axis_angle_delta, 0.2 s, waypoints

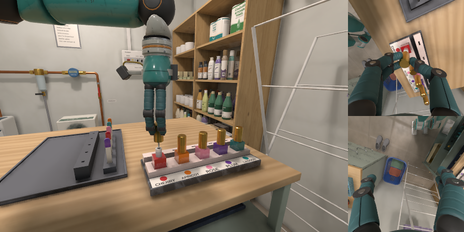R 329 -270 377, 0 0 -100, 0 100 0, 126, tips 0 -75 146, 12 74 147, -12 74 147. L 372 317 133, -2 -1 -100, 74 67 -2, 12, tips 0 15 145, 12 -15 146, -12 -15 146. Base. Head 45 14. Camera 174 66 238, 68 69 -25, 71 -70 0

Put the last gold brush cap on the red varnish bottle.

right position: 0.0 0.0 0.0; index: 0.0 0.0 0.0; middle: 0.0 0.0 0.0
left position: 0.0 0.0 -1.4; gripper: 0.0; thumb: 0.0 -1.2 -0.5; index: 0.0 1.0 -0.4; middle: 0.0 0.9 -0.3
base: 0.0 0.0 0.0
head: -0.1 0.0
